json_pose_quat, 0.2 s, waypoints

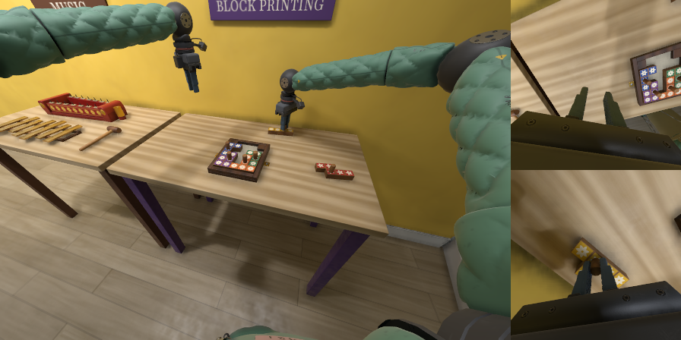R 907 -245 42, 0 0 -100, -62 79 0, 17. L 916 154 232, 0 0 -100, -81 -58 0, 30. Camera 148 -10 441, 75 -9 -66, -12 -99 0
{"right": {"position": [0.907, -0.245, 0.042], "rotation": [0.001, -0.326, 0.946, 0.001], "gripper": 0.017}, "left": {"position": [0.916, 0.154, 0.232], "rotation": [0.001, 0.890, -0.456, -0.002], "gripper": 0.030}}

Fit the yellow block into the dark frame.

{"right": {"position": [0.903, -0.235, 0.052], "rotation": [0.000, -0.331, 0.944, 0.001], "gripper": 0.000}, "left": {"rotation": [0.001, 0.888, -0.460, -0.001]}}
